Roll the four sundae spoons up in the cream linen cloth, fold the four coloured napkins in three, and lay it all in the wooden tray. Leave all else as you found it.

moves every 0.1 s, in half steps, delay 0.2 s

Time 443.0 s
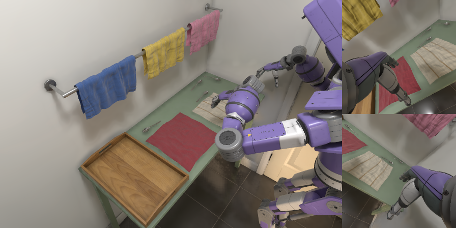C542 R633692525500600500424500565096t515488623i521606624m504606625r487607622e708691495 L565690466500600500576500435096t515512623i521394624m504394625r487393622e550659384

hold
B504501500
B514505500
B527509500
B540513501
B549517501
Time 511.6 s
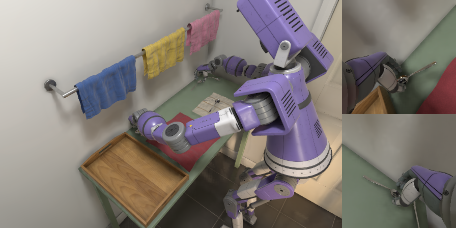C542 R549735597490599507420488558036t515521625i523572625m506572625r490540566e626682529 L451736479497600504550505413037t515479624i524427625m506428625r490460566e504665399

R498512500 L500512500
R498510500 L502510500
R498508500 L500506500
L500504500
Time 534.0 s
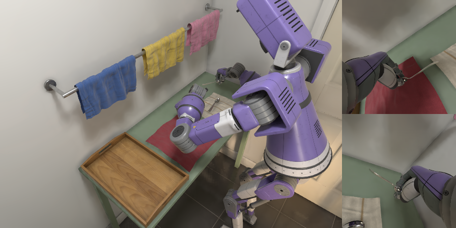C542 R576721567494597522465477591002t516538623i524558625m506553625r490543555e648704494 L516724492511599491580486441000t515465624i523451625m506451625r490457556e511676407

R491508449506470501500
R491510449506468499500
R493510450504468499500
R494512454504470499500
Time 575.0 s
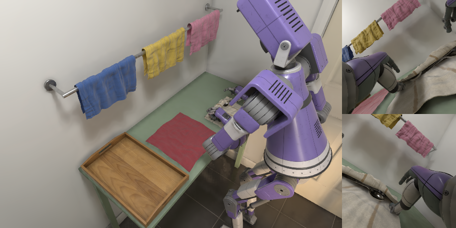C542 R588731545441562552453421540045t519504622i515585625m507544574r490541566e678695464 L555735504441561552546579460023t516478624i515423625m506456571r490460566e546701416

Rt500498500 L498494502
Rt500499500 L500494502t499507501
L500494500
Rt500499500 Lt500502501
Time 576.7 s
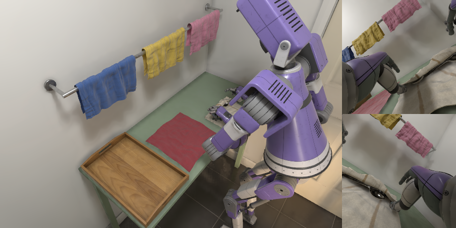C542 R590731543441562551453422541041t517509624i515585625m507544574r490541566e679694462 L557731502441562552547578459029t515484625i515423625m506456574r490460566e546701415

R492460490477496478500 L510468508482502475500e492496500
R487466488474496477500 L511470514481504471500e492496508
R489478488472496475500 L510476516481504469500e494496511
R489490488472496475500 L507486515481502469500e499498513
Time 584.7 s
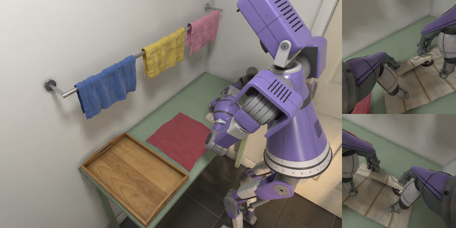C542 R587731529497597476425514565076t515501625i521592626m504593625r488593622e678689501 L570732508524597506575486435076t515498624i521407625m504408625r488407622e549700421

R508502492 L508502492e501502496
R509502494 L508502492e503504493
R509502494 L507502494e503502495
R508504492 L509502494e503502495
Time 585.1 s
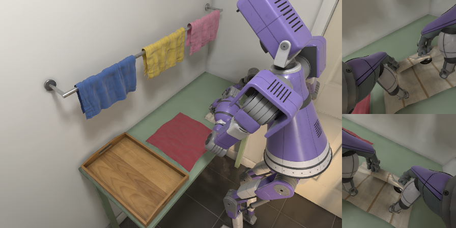C542 R589731527497597476425514565076t515501625i521592626m504592625r488593622e679689500 L572733507523597506575486435076t515498624i521407625m504408625r488407622e549701420

R507502492 L508500492
R508502492 L508502492
R509502494 L509504494
R509504494 L509502494
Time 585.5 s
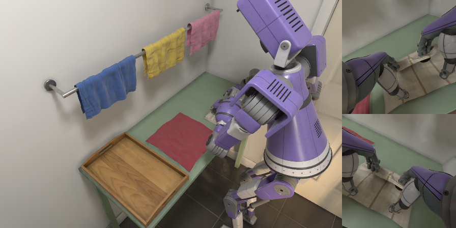C542 R590732525497597476425514565076t515501625i521592626m504592625r488593622e681688498 L574733505523597506575486435076t515498624i521407625m504408625r488407622e549701419

R509506494 L509502494
R508504492 L508504492
R507504492 L507504492
R508504492 L507504492
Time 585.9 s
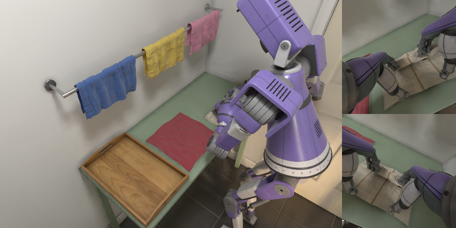C542 R592733524497597476425514565076t515501625i521592626m504592625r488593622e683687496 L576734504523597506575486435076t515498624i521407625m504408625r488407622e550701418

R509504494 L509504494
R507504494 L509504494
R507506492 L509504494
R508506492 L507504492
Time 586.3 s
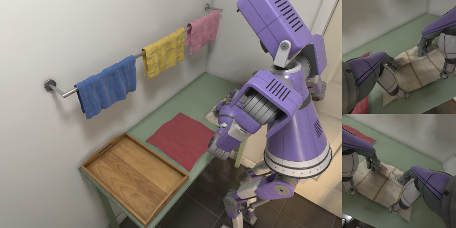C542 R594734523497597476425514565076t515501625i521592626m504592625r488593622e685687495 L577735502524597506575486435076t515498624i521407625m504408625r488407622e551702417

R509504494 L508502492
R509504494 L508502492
R508504492 L509502494
R508504492 L508502492
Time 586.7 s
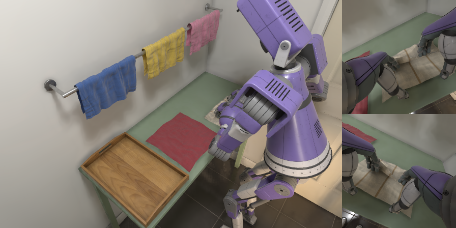C542 R596735521497597476425514565076t515501625i521592626m504592625r488593622e687686493 L579735501523597506575486435076t515498624i521407625m504408625r488407622e552703416

R509504494 L508502492
R509502494 L507502492
R507502492 L507500494
R507502492 L507500494
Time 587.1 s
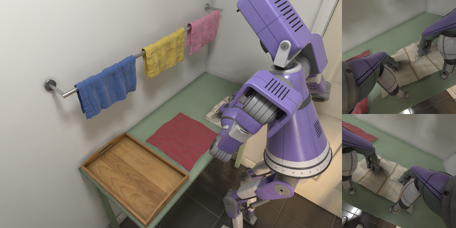C542 R598735519497597476425514565076t515501625i521592626m504592625r488593622e688685491 L581736499523597506575486435076t515498624i521407625m504408625r488407622e553703415

R505500495 L505500497
R503500497 L505502497
hold
R502500500 L502500498
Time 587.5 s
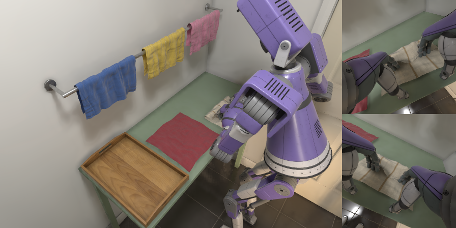C542 R599736518497597476425514565076t515501625i521592626m504592625r488593622e690684489 L582736498523597506575486435076t515498624i521407625m504408625r488407622e554704414

hold
L500500500
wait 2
Ri500501500 L500498500
R500496500t500501500r500498500 L500494500t500498500i500501500r500505500
R500490500t500505500i500498500m500498500 L500490500t500493501i500504501m500502500r500506500
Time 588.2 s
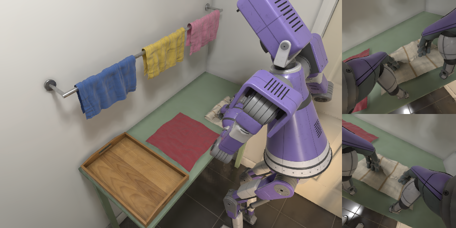C542 R599736518497597476425514565076t515501625i521592626m504592625r488593622e690684489 L582736498523597506575486435076t515498624i521407625m504408625r488407622e554704414

R500480500t500501500i500499500 L498482502t500499500i500501500m500501500r500502500e494498510
R498474502t500502500 L497476505t500494500i500503500m500502500r500502500e493496514
R495472505t500507500i500497500m500497500 L493472508t500502500i500499500m500501500r500497500e493494516
R490474510t499500500i500501500m500499500 L488472511502500500500i500500499
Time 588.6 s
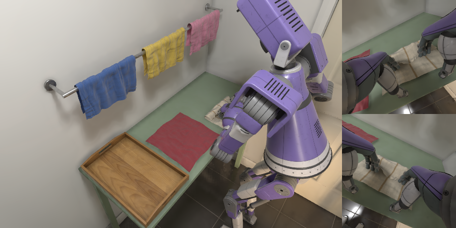C542 R599733518497597476425514565072t515504625i521592626m504591625r488591622e690683490 L582733498523597506575486435070t515494625i521410626m504409625r488412622e554703415

R483478516500500502500t500498500i500499500 L481476516502500502500i500499500
R474480522503500503500 L474482522503500503500
R467484528503500503500 L468484530503500503500
R462488531503500503500 L464488530503500503500
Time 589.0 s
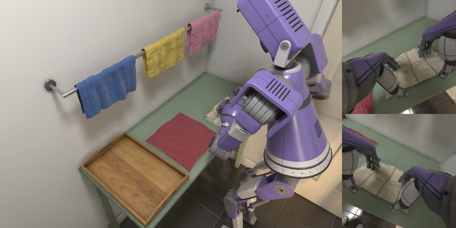C542 R597728520496597476425513565070t515505625i521591626m504589625r488591622e689683494 L580728500523597507575487435071t515496625i521410625m504410625r488409622e552702418

R464492530503500503500 L464492530503500503500
R466496530503500503500 L466498530503500503500e481488516
R464506530503500503500 L464504530503500503500
R464514530503500503500 L464512530503500503500
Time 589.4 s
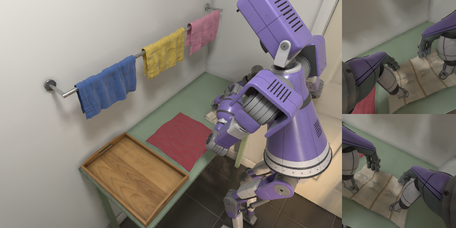C542 R590725527494597478425510565071t515504625i521590626m504589625r488591622e682686500 L572725507521597509575490435072t515496625i521409626m504410625r488409622e549700421

R467520528503500503500 L467520528503500503500
R474524522503502503500 L474524522
R486528513 L484530512502498502500
R497532503 L495532503
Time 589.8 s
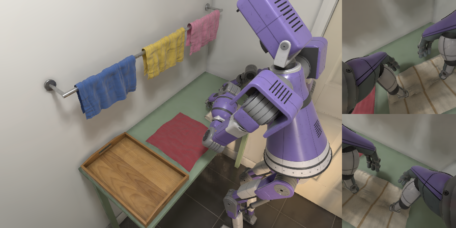C542 R582728533492598480424507565071t515504625i521590626m504589625r488591622e675690504 L565727513518598511575493434072t515496625i521409626m504410625r488409622e546698424

R500532500 L502532500
R500530500 L502530500
R500522500 L500522500
R500514500 L500514498
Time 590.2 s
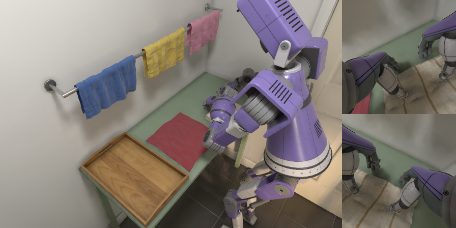C542 R580734535491598481425506566071t515504625i521590626m504590625r488591622e673692502 L563734515518598512576494435072t515496625i521409626m504410625r488409622e547699423

L500506500
L500502500
Rm499501501
R500500500
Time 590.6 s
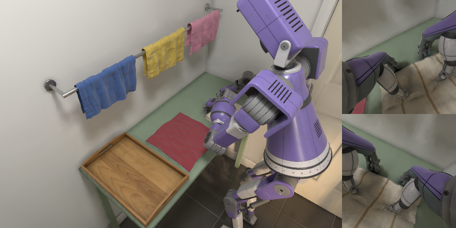C542 R580737535491598481425506566071t515504625i521590626m504590625r488591622e673692501 L563738515518598512576494435072t515496625i521409626m504410625r488409622e548699422

Rt500502500i500499500m500497500r500497500 Li500501500m500503500r500503500
R500502500500500502500t500504500i500497500m500495500r500495500 L500500500500500502500t500498500i500503500m500505500r500505500e492498500
R500502500502500502500i500497500r500495500 L500500500503500503500m500505500r500505500
R502502500503500503500t500504500i500497500m500495500r500495500 L500500500503500503500i500503500m500505500r500505500
R502502498503500505500t500504500i500497500m500495500r500495500 L502500500503500503500t500498500i500503500m500505500r500505500
R502500498503500505500t500504500i500497500m500495500r500495500 L502502500505500503500i500503500m500505500r500505500
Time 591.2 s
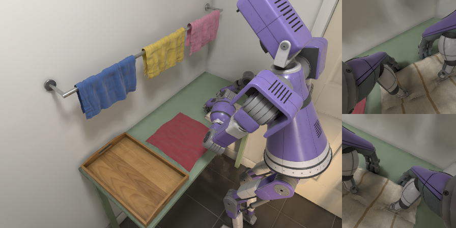C542 R580738535490598482425504566065t515507625i521588626m504586625r488586622e673692501 L563738515516598513576496435067t515495625i521412626m504414625r488413622e547699422

R500500500503500503500t500504500i500496500m500495500r500495500 L500502500505500503500t500498500i500504500m500505500r500505500
R500502500503500503500t500504500i500496500m500495500r500495500 L500500500503500503500t500498500i500504500m500505500r500505500
Rt500504500i500496500m500495500r500495500 L502500500503500503500t500498500i500504500m500505500r500505500
R500500500502500502500t500504500i500496500m500495500r500495500 Lt500498500i500504500m500505500r500505500
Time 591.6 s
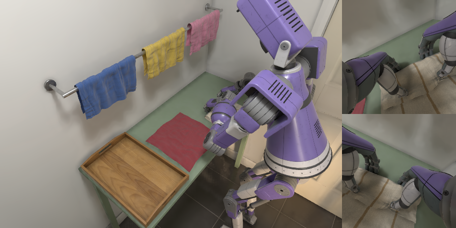C542 R580738535486598484425500566056t515511625i521584626m504580625r488580622e675692499 L563738515514598516576500435060t515493625i521415626m504420625r488420622e547700421

Rt500504500i500495500m500495500r500495500 Lt500497500i500505500m500505500r499505500
R500500500t500504500i500495500m500495500r500495500 Li500505500m500505500r499505500
Rt500504500i500494500m500495500r500495500 Lt500496500i500505500m500505500r500505500
Rt500505500i500494500m500494500r500495500 Lt500495500i500506500m500506500r500505500
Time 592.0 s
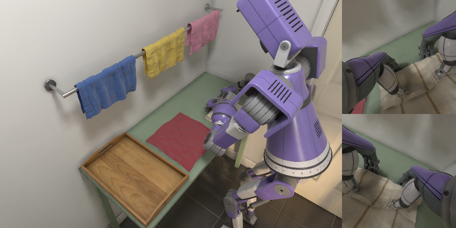C542 R580738535485598486425498566046t515516625i521579626m504574626r488574622e675692498 L563738515512598517576502435052t515491625i521421626m504427626r488426622e547700421

Rt500505500i500494500m500494500r500495500 Li500506500m500506500r500505500
Rt500505500i500494500m500494500r500495500 Lt500494500i500506500m500506500r500505500
Rt500505500i500493500m500494500r500495500 Lt500494500i500507500m500506500r500505500
Rt500506500i500493500m500494500r500495500 Lt500493500i500507500m500506500r500505500
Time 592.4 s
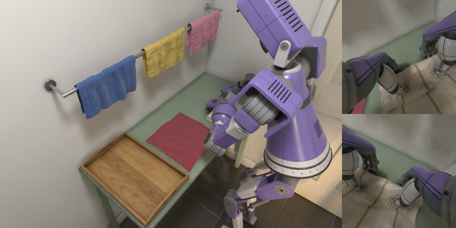C542 R580738535485598486425498566034t515520625i521571626m504567626r488567622e675692498 L563738515512598517576502435040t515486625i521428626m504433626r487432622e547700421

Rt500506499i500493499m500494499r500495500 Lt500493499i500507499m500506499r500505500
Rt500506499i500493499m500493499r500495500 Lt500493499i500507499m500506499r500505500
Rt499506500i500494500m500494500r500495500 Lt500493500i500506500m500506500r500505500
Rm500494500r500495500 Lm500505500r500505500
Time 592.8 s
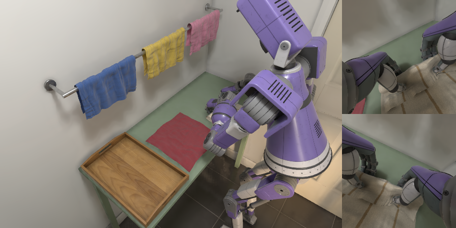C542 R580738535485598486425498566020t516526625i521563626m504560626r488561622e675692498 L563738515512598517576502435025t515478625i521437626m504440626r487439622e547700421

Rt500505500i500495500m500493499r500495500 Lt500494500i500505500m500506499r500505500
Rt500508499i500493499m500492498r500495500 Lt500492500i500506500m500507499r500506500
Rt500504499i500492499m500494498r500495500 Lt500491499i500506500m500508499r500506500
Rt500505499i500494499m500496498r500494500 Lt500495499i500507499m500508499r500506499
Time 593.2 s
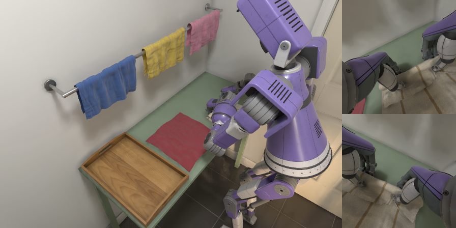C542 R580737535485598486425498566013t515529625i521558626m504556627r488555622e675692498 L563738515512598517576502435016t515474625i521443626m504444627r487445622e547700421

Rt501511498i500494498m501494497 Li500508498r500505499
Rt501516496i499492497m501493497 Lt500490498i500505498m500504498
Rt502520495i499490496m501492497 L500502500t501484496i499506497m500504497
Lt501478495i499508497m500505497
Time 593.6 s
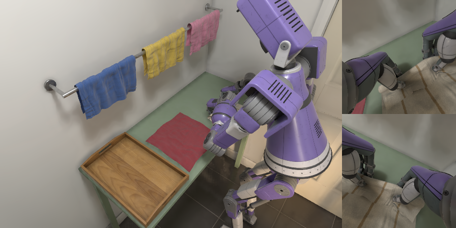C542 R580737535485598486425498566012t515528625i521555627m504555627r488549622e675692498 L563738515512598517576502435010t515473625i521448626m504450627r487452621e547700421

hold
Rt501513497i500494498m500494497 Lt501481495
Lt501480494i499510496m501506497
hold
